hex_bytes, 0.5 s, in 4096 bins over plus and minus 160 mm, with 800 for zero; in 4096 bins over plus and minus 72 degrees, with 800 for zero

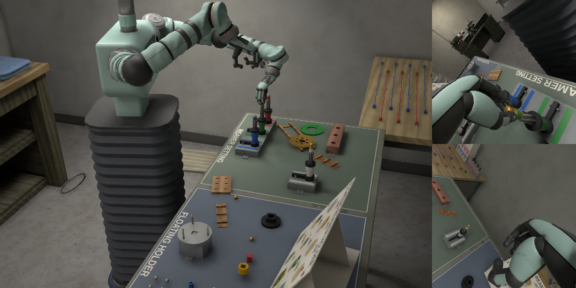R 80 560 1481, 0 100 0, 100 0 -9, 14, tips 14 21 91, 14 58 92, 5 36 62. L 169 873 1918, 0 100 0, 60 0 80, 6, tips 13 -31 104, 20 -48 105, 6 -51 105. Base. Camera 1952, -2 49 87, 100 3 0

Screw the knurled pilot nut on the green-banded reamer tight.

80B7F77FB800800800D1F80080080080080080080080080080C8088007F2801252DC57FE8C783781979681B80678482A800800800
